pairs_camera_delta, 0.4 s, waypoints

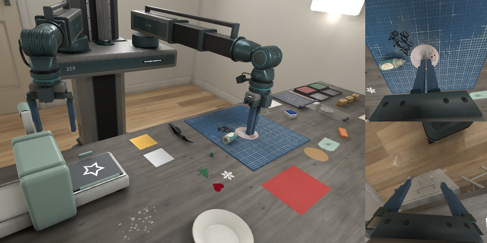R -367 18 685, -9 87 48, 98 -2 21, 80. L 223 30 773, -6 89 45, 79 -23 56, 4. Camera 1154, 9 -87 -48

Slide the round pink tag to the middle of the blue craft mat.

R: position x=+0 y=+0 z=+0 | L: position x=-35 y=-5 z=+4 rotation rx=+0.0 ry=-0.1 rz=+0.2 grip=+3
